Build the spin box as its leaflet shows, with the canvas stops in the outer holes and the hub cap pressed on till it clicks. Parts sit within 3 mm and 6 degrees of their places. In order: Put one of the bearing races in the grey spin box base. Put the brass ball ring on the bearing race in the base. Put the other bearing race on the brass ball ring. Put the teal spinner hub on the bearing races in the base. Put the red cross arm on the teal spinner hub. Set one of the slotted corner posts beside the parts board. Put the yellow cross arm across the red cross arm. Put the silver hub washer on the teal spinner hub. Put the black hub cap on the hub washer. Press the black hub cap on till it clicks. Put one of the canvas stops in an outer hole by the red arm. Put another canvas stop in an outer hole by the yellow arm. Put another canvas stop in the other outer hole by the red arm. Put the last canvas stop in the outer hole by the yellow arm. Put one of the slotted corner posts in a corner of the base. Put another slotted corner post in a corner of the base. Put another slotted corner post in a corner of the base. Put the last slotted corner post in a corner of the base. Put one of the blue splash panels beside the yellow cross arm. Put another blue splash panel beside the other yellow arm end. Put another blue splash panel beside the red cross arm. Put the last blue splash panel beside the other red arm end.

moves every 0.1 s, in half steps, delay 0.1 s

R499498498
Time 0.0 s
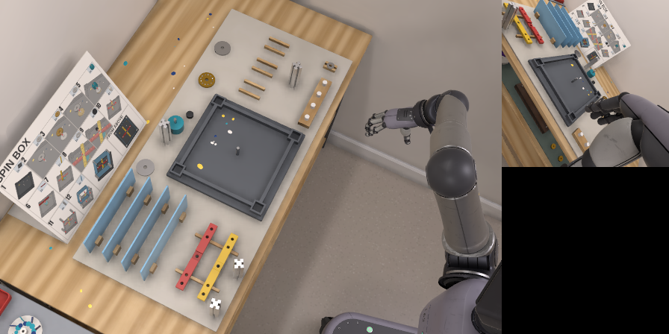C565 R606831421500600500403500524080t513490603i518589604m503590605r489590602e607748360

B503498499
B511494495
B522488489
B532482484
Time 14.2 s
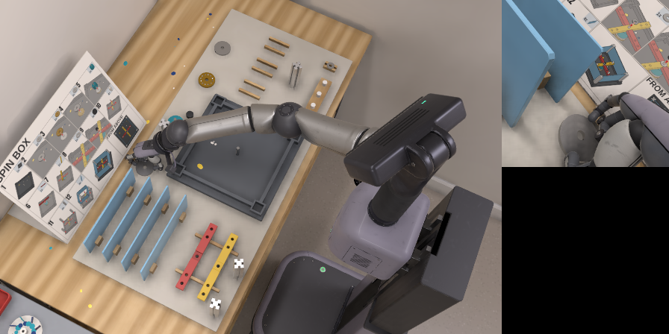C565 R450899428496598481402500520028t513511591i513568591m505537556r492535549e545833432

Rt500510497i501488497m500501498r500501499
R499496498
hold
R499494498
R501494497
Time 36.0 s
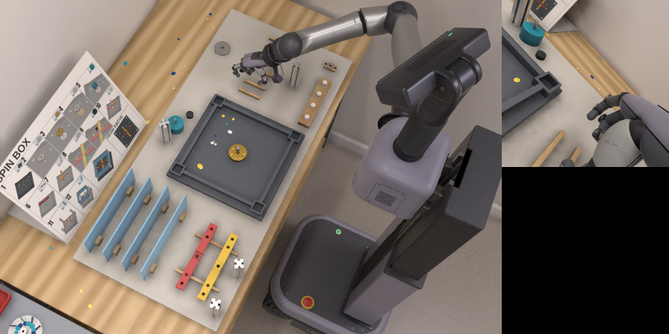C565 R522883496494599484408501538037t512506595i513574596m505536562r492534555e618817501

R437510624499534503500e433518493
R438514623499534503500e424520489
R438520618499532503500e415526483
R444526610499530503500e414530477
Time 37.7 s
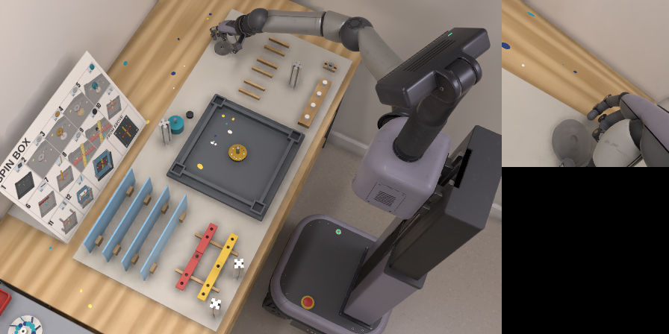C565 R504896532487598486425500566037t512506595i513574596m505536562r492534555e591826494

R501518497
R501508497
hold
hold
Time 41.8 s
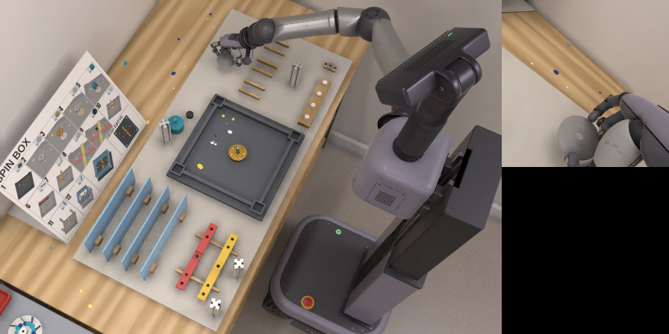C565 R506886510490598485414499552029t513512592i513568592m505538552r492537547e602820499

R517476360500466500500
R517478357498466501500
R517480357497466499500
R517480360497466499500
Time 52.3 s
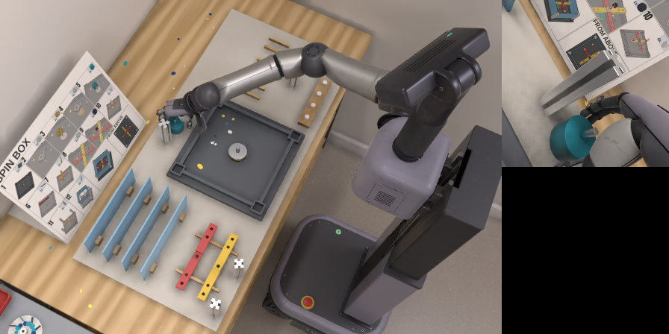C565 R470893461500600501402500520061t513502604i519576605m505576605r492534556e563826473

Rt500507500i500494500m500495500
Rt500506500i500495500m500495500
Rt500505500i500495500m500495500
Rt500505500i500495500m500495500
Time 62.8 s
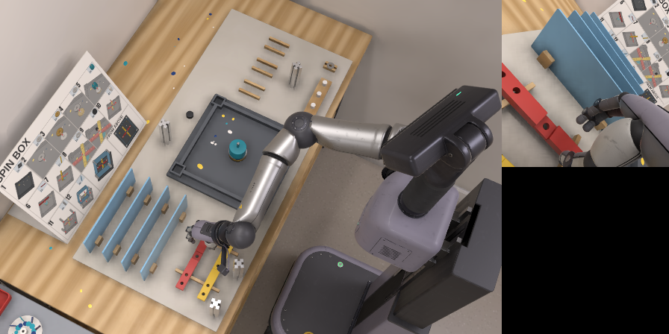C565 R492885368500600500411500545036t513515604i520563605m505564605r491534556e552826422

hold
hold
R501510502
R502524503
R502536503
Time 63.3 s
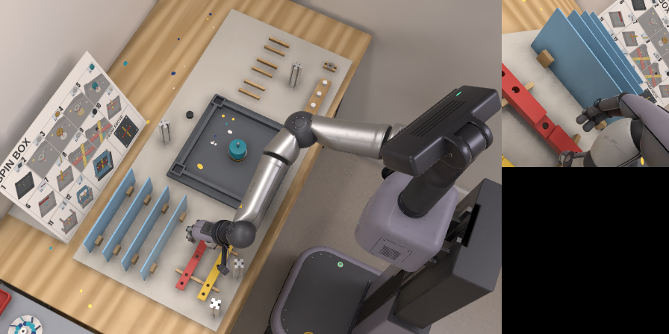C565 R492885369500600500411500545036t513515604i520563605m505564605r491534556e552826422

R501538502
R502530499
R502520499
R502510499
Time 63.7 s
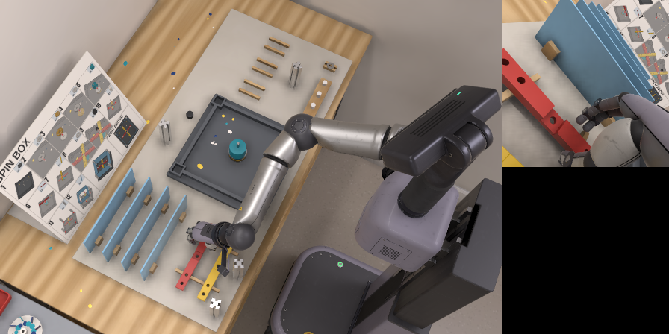C565 R492891369500600500411500545036t513515604i520563605m505564605r491534556e552828421

hold
hold
hold
Rt500504500i500496500m500495500
Rt500505500i500495500
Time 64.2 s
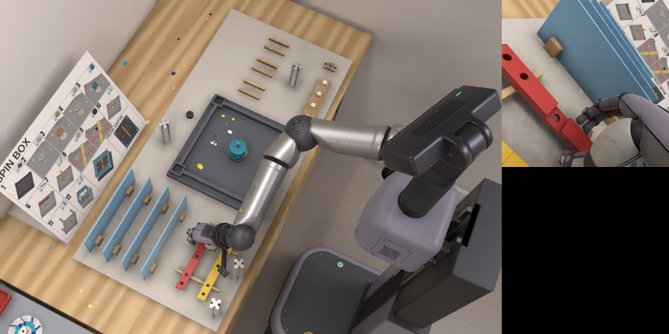C565 R492893369500600500411500545036t513515604i520563605m505564605r491534556e552829421

Ri500495500m500495500
Rt500504500i500495500m500495500
Rt500504500i500495500m500495500
Ri500495500m500495500
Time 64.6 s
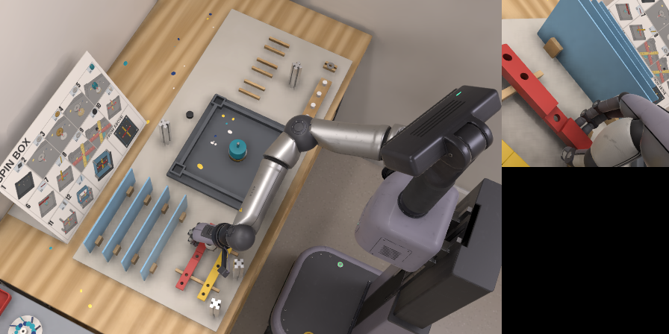C565 R492893369500600500411500545025t513520604i520557605m505558605r491534556e552829421

Rt500504500i500494500m500494500
Rt500499500i500499500m500494500
Rt500508498i500496498m500497498r500500499
Rt501517495i499493497m500494496r500500497
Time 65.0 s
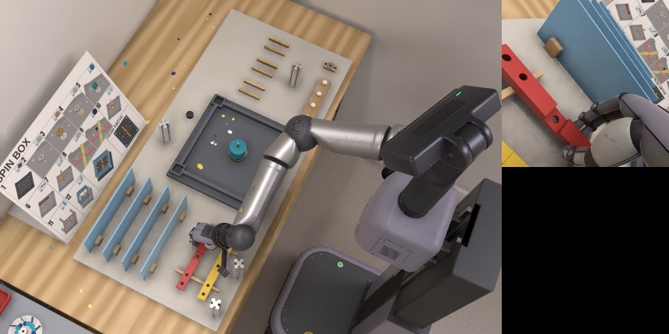C565 R492893369500600500411500545019t513521605i520553606m505552606r491534556e552829421

R500496500t502525492i499490497m500492495
R501480502t502523492i498490497
R504458507i498489496m499489495r500500498e501484518
R511436531r500500498e508470544
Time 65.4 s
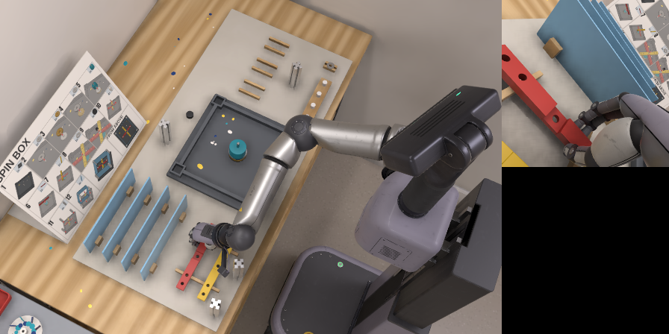C565 R492892369500600500411500545017t513524604i520553605m506553605r491534553e552828421

R521424559r500500498e520464569
R532424588e536456595
R540432611499500498500r500500498e552458606
R543442623e567460612
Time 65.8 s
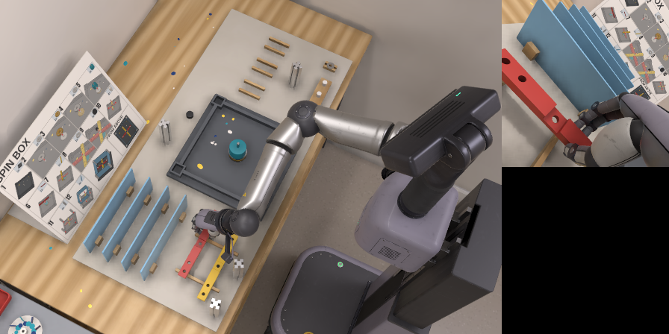C565 R495881377500600500411500545016t513524604i520553605m505553605r491534551e555823431

R546452628e580464611
R548460632r500501498e588468601
R548464632e598470595
R549468634e607476585
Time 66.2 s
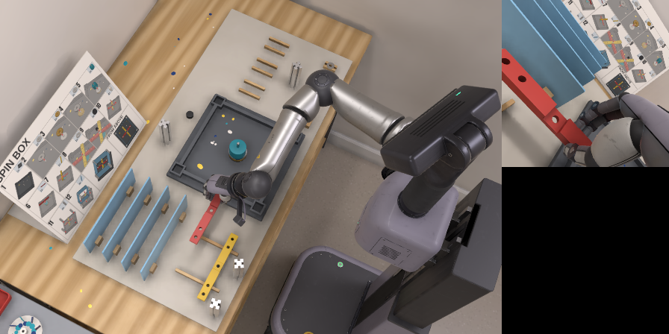C565 R502873398500600500410500545016t513524604i520553605m505553605r491534549e567817449

R549472634
R549478634r500501499
R548480635
R547488633
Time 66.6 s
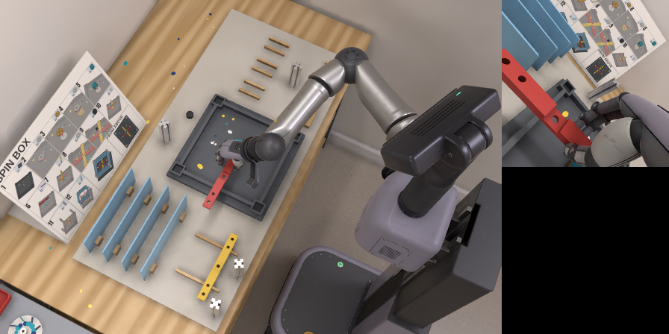C565 R510868420500600500410500545016t513524604i520553605m505553605r491535548e585813462

R544498625
R537514597e584504520
R526524566
R514522536
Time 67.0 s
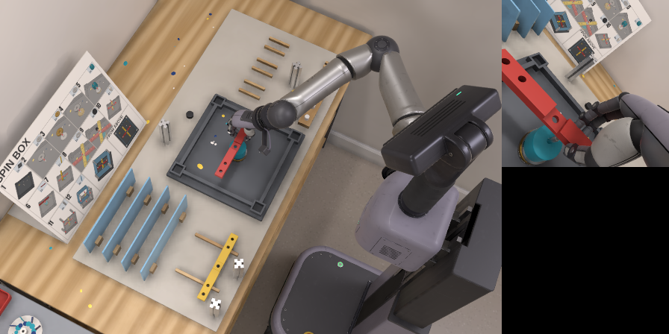C565 R517868441500600500410500545016t513524604i520553605m505553605r491536547e602811469

hold
hold
hold
hold
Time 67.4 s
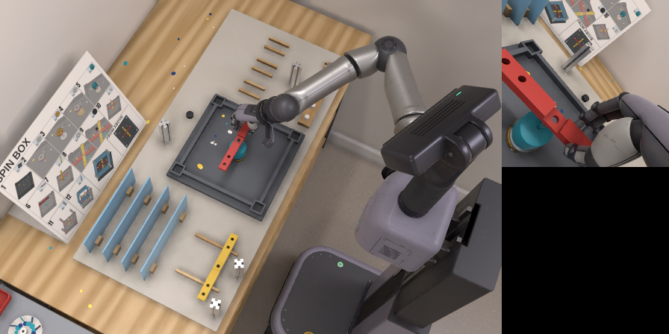C565 R519871446501600500410501545016t513524604i520553605m505553605r491536547e606812469

hold
hold
R498500497
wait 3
R499506498492498502500
R499512498487496505500
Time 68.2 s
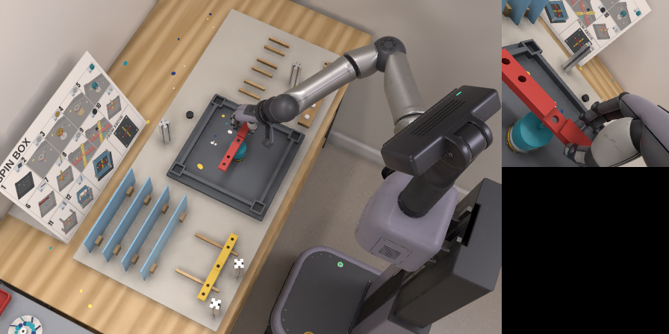C565 R518871446501600500411501545016t513524604i520553605m505553605r491536547e606812469

R500516500487496505500
R502516499
R501514497
R501514497
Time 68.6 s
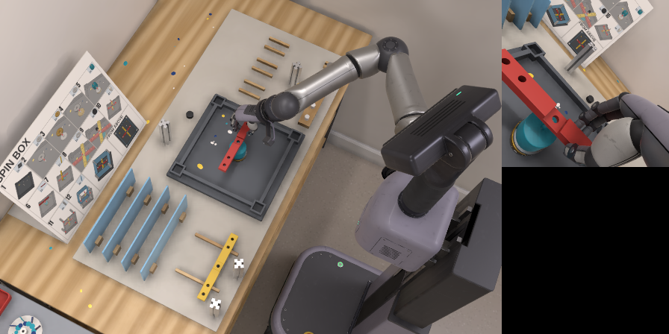C565 R518873446498600494410501543016t513524604i520553605m505553605r491536547e608813469

hold
Rm500490496
hold
hold
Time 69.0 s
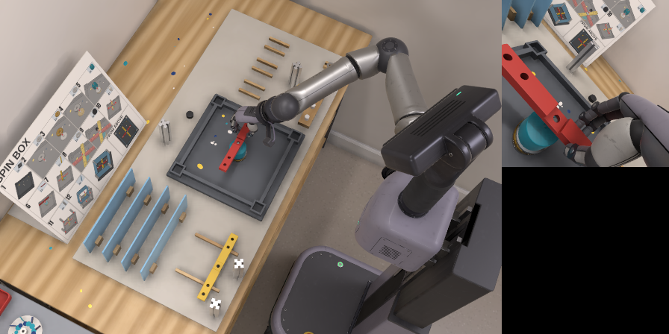C565 R518875446498600493410501543016t513524604i520553605m505553605r491536547e608813469

hold
R501506497
R502512499
R500518500
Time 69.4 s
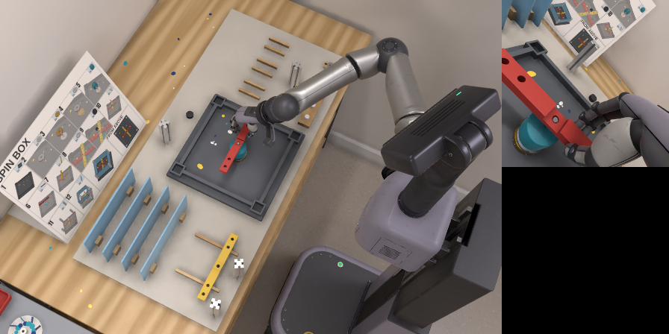C565 R518875446498600493410501543016t513524604i520553605m506553605r491536547e608814469

R500518500
R500514500
R500510500
hold
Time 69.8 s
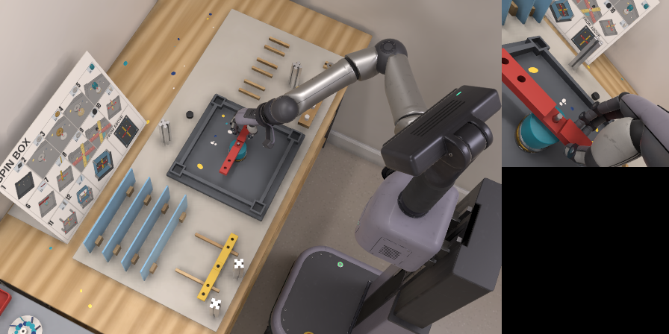C565 R518879446498600493410501543016t513524604i520553605m506553605r491536547e607815469

R501502497
hold
hold
Rt502517495i499491498m499492497
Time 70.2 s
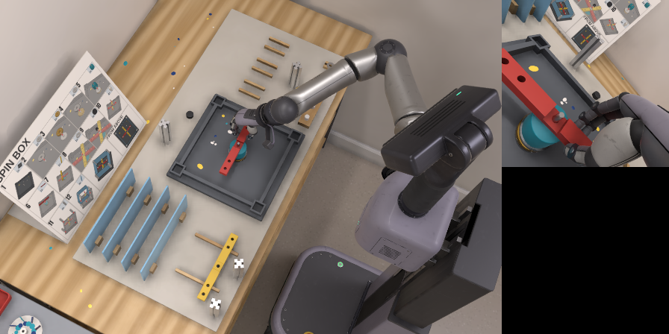C565 R518879446498600493410501543016t513524604i520553605m506553605r491536547e607815469

R501496497t501506499i500497499m500497499
Rt500499500i500501500m500501500
R499492498t500498500i500502500m500502500
R500480496t500497500i500503500m500503500
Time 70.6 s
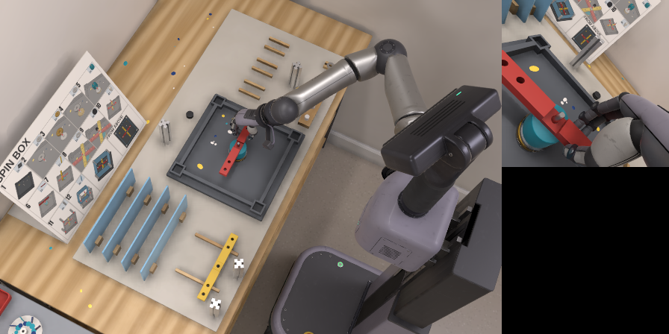C565 R519879446498600493410501543019t513522605i520554605m505553605r491536547e607815469

R499466487502498499500t500496500i500504500m500504500
R499452456502492499500t500491500i500510500m500511500r500499504
R496446423502488499500t500493500m500509500
R496450388503482501500r500499505e459492494
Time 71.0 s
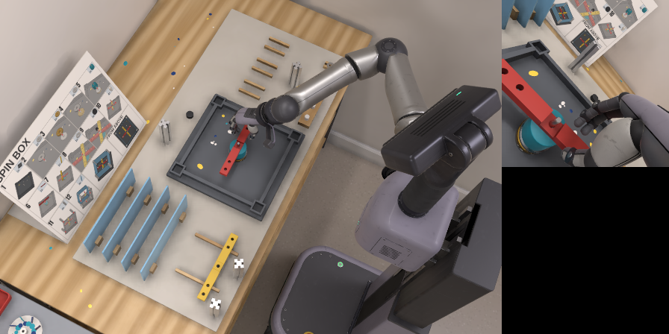C565 R518875444498600494409501542029t513517604i520559606m505559605r491535548e607813469

R495458370503480501500m500502500r500499504e442498488
R496468360504478500500r500499504e427498483
R497472358503478498500e416500476
R495476354503476498500
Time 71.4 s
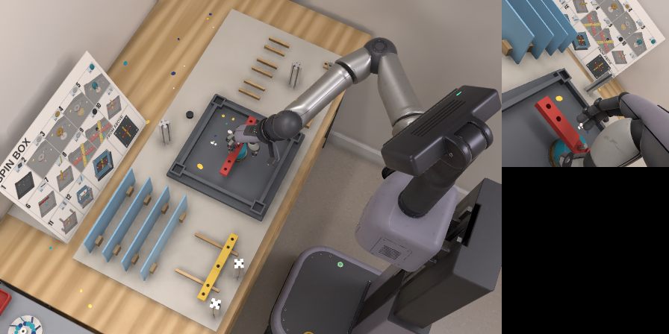C565 R518868425499600495405500532040t513513604i520565606m505565605r491534554e598812468

R495480354502476499500
R495482354503476501500
R496484353503476501500e398502438
R496484353503476501500
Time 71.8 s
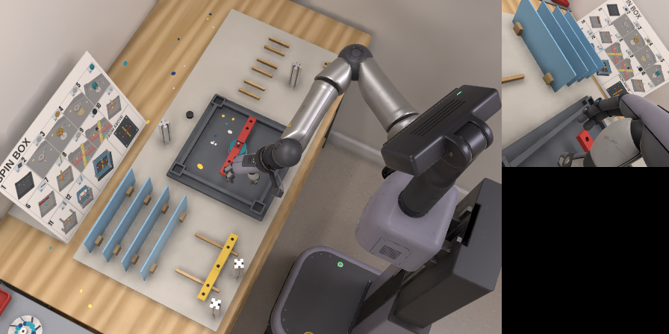C565 R517864402500600497402501519040t513513604i520565606m505565605r491534555e582812461

R495486351503476501500
R495490351503478501500
R496492353503476501500e410502400
R497498358503478501500e421506398
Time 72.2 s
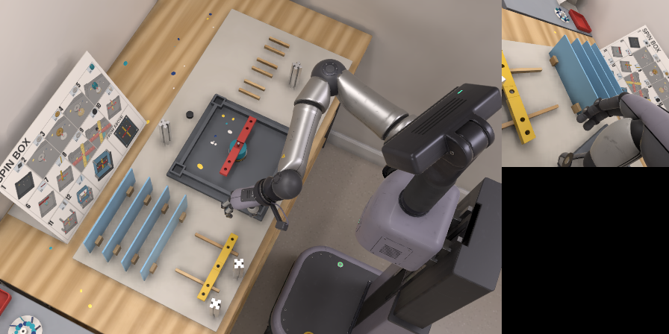C565 R516862378500600499400500506040t513513604i520565606m505565605r491534555e566811448

R498504364502478499500e433512400
R498512392502482499500
R500520421502486499500
R501518455
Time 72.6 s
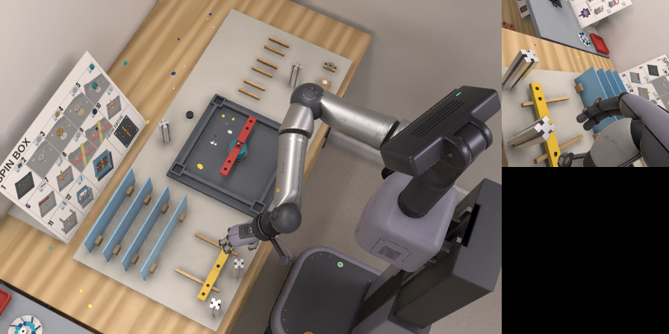C565 R515863356501600500400501494040t513513604i520565606m505565605r491534555e554813432

hold
hold
hold
hold
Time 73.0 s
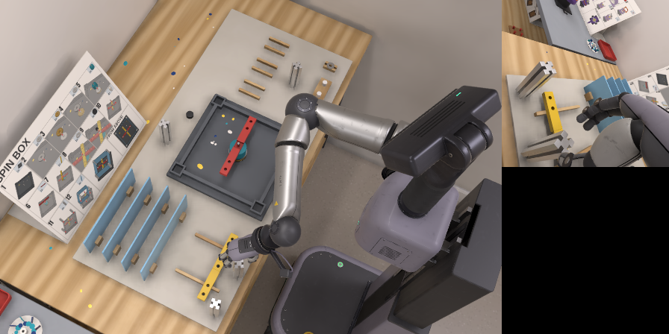C565 R515865350501600501400501490040t513513604i520565605m505565605r491534555e552813427

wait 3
R500500500
hold
hold
R501510502498506501500
R500522504499510503500
R500534504
R499538503
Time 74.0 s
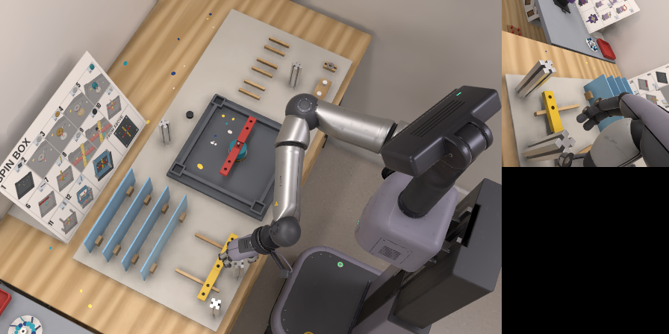C565 R515867351500600500400500493040t513513604i520565606m505565605r491534555e552814427

R500542500500502500500
R502542499
R502534499e502526496
R502522499e503518501
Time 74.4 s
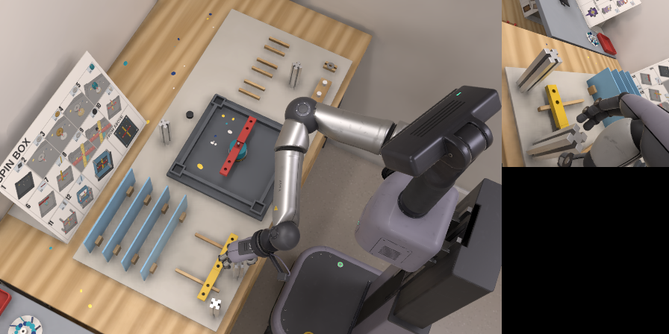C565 R515873351500600500400500495040t513513604i520565606m505565605r491534555e552817427

hold
R500504500
hold
hold
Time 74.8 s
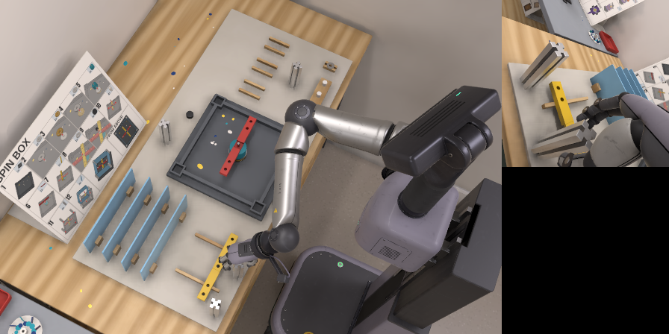C565 R515876351500600500400500495040t513513604i520565605m505565605r491534555e552820427

hold
Rt500505500i500495500m500496500
Rm500495500
Rt500505500i500495500m500495500
Rt500505500i500494500m500495500
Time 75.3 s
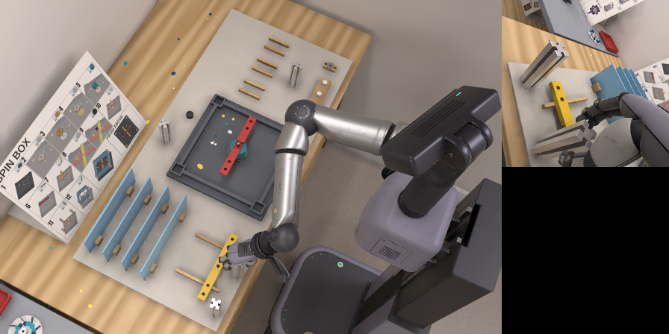C565 R515876351500600500400500495034t513516605i520562606m505562605r491534555e552820427

Rt500504500i500494500m500495500
Rt500504500i500494500m500495500
Rt500504500i500494500m500495500
Rt500505500i500498500m500495500
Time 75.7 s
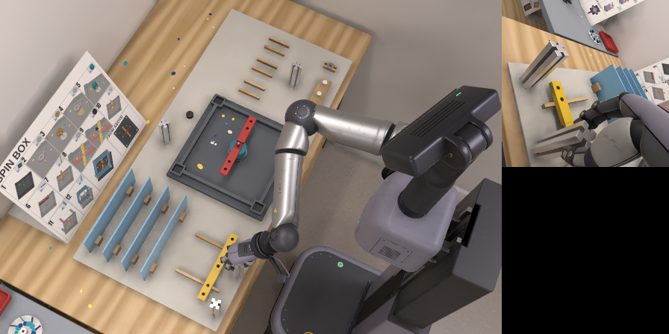C565 R515876351500600500400500495023t513520605i520555606m505556605r491534555e552820427

Rt499500500m500494500
Rt500509498i499494498m500496498
Rt501518495i498490497m499493496r500500498
Rt502525491i498488496m499491495
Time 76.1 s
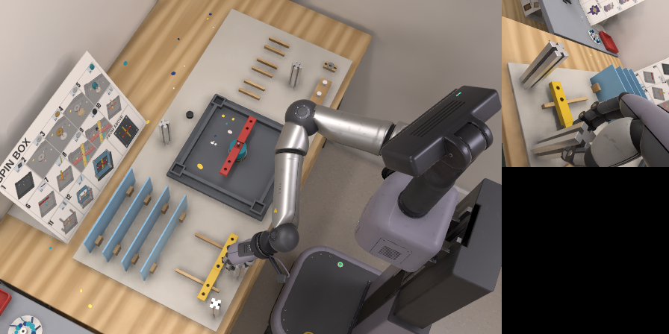C565 R515876351500600500400500495020t513520605i520553606m506553606r491534555e552820427

R502496499r500500497
R500480500t503524492i498487496m500489496
R499462503m500489495r500500498
R490440518r500500498
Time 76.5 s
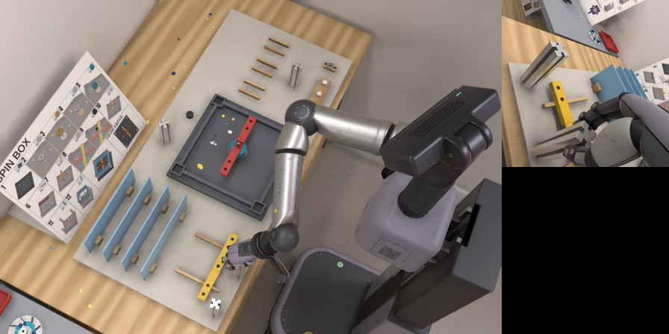C565 R515876351500600500400500495018t512523604i520553606m505553605r491534552e552819427

R481428539
R465436567500498500500r500500498e528468563
R453456593500496500500
R444480610500496500500r500501498
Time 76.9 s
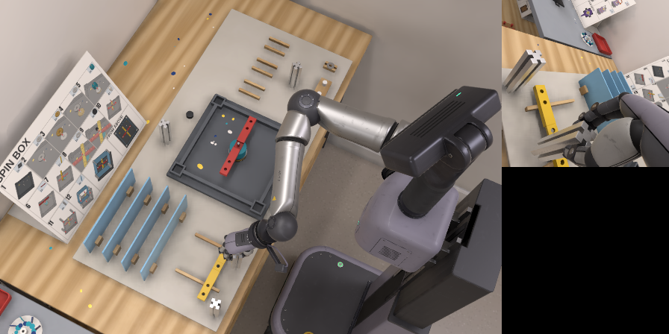C565 R513866357500600500400500495018t512522605i520553606m506553605r491534550e554813432

R440498615500496500500
R444518610500496500500
R451534597500496500500e540514548
R464544573r500501499e531526533
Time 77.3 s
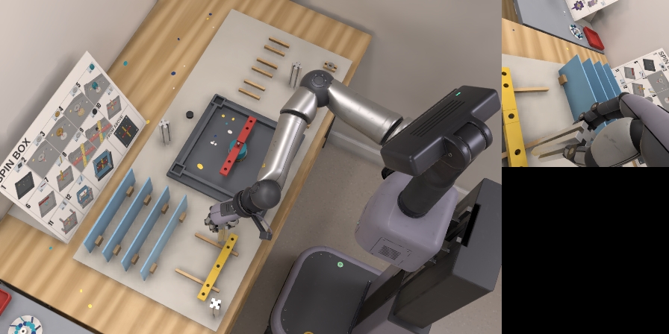C565 R503864375500600500400500492018t512522605i520553606m506553605r491535548e561811444

R478546546e516524516
R489532521e509518507
hold
R500504500
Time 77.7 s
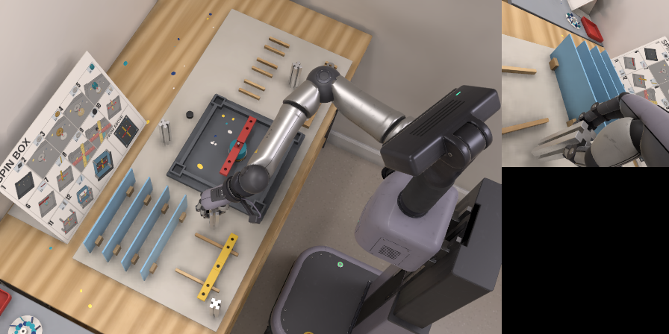C565 R498872384500600500400500491018t512522605i520553606m506553605r491536547e565815448

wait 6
R501498497
hold
hold
R501504497
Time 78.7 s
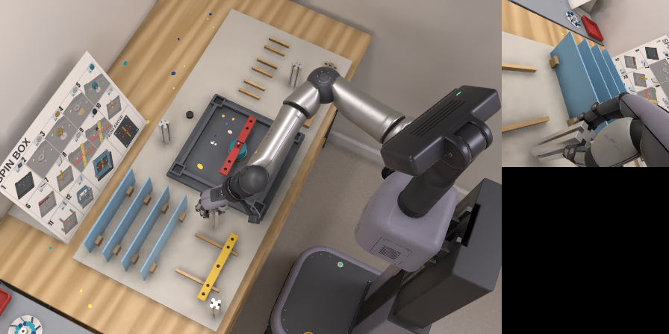C565 R498872385500600500400500491018t512522605i520553606m506553605r491536547e565816448

R500510496497500499500
R500514496
R498516497496500500500
R499514498
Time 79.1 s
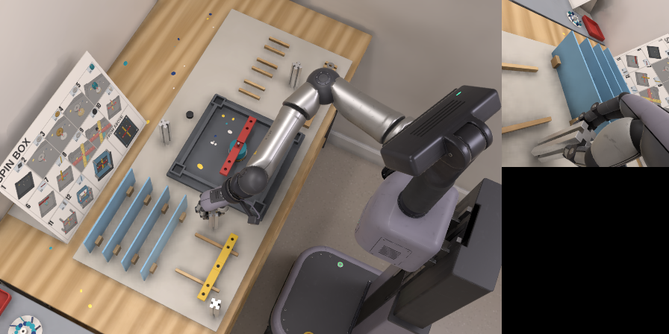C565 R498874384500600499400500491018t512522605i520553606m506553605r491536547e565816447

R499512498
R502506499
hold
hold
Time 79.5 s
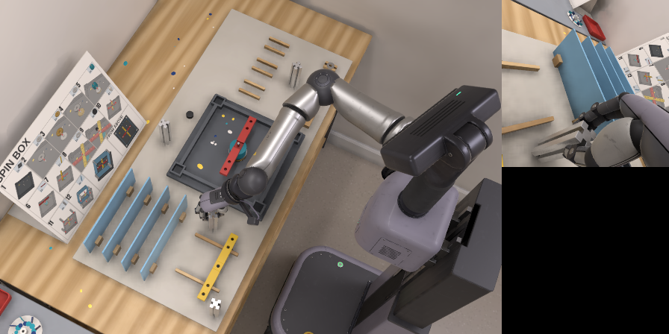C565 R498876384500600498400500491018t512522605i520553606m506553605r491536547e565818447

hold
Rt502512497i499494498m499495498
R501496497t499500500i500499500m500499500
Rt500499500i500502500m500501500
R501492497t500498500i500503500m500503500
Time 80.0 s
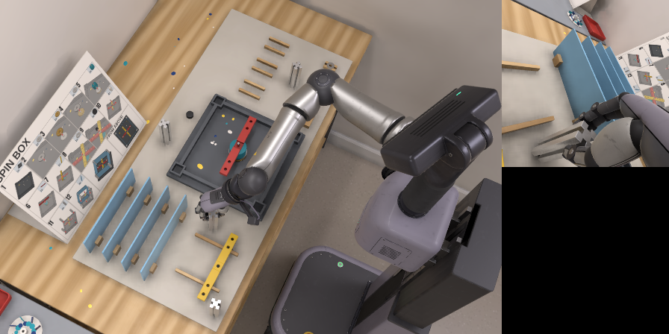C565 R498876384500600498400500491019t513521605i520553606m506554605r491536547e565818448

R501480497t500497500i500504500m500504500
R501462497t500493500i500509500m500508500r500499502
R504440491500504500500t500494500m500508500r500499504
R507424480500512500500t500497500r500499505
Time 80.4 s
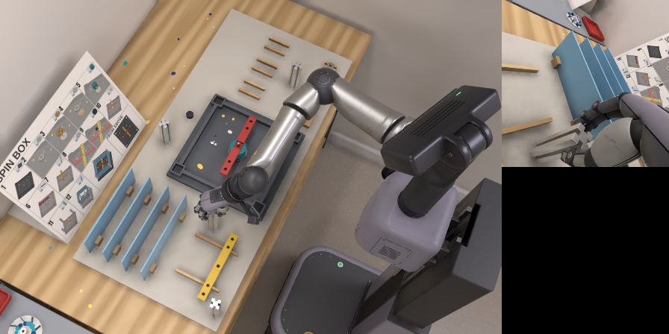C565 R498874384500600498400500491028t512517605i520558606m506558605r491535548e565816448

R514440461502524499500m500502500r500499505e477476477
R519466447502536499500r500499504
R523498437503544498500t500501500
R525518432502546499500r500500502
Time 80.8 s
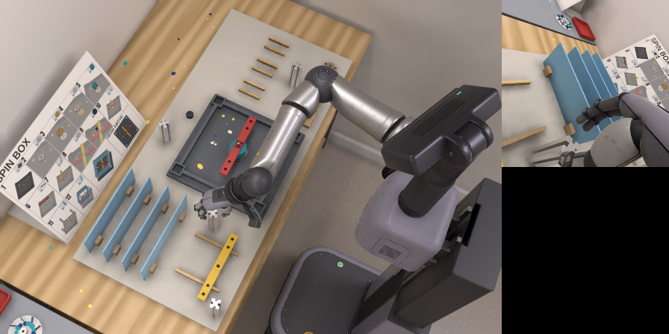C565 R500864380500600498400500502037t512514605i520564606m506564605r492534554e562812445

R525536432502548499500
R526552434503546501500
R524574439503542501500e464552417
R520588448503534501500e475558427
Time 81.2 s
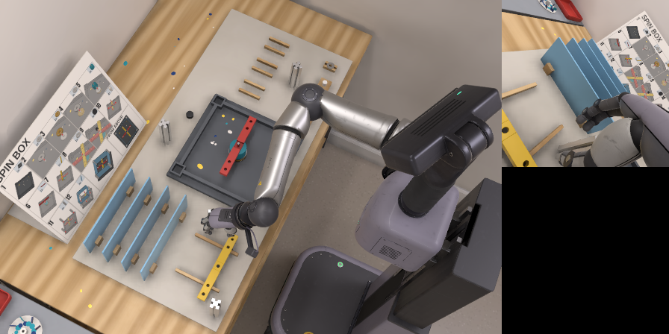C565 R504869369501600499404501528036t512515605i520564606m506564605r492534556e555815433

R513586464502524499500e487554447
R509570480e495542464
R505544492
R504522495500502500500
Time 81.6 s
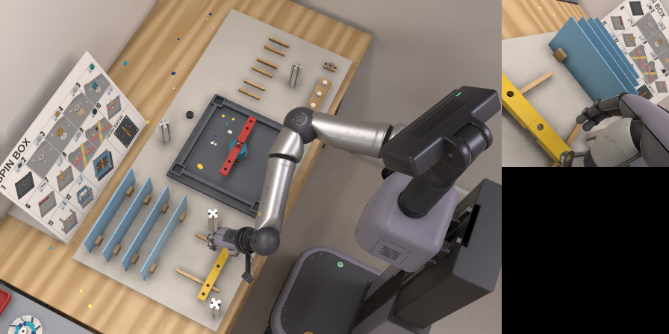C565 R506882362501600500410501544036t512515605i520564606m506564605r492534556e551823423

R502506499
hold
hold
hold
hold
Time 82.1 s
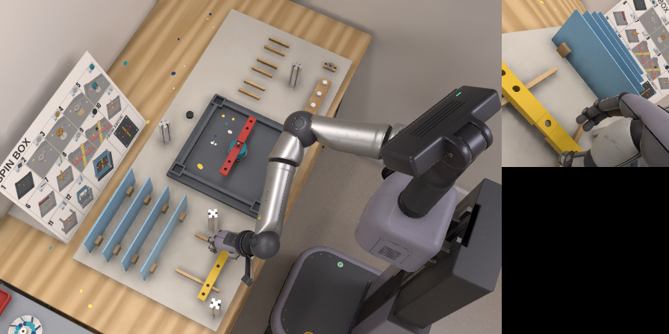C565 R506885362501600500410501544036t512515605i520564606m506564605r492534556e552825422

hold
R500500500
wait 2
R499512503501500502500
R499524503
R499536503
R500538500
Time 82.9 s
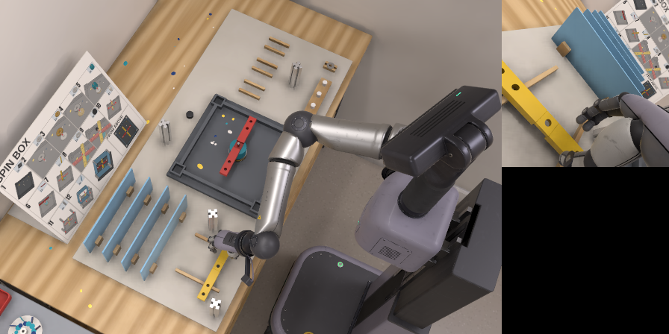C565 R506887362500600500410500544036t512515605i520564606m506564605r492534556e552826422

R500530500
R500520500
hold
R500504500
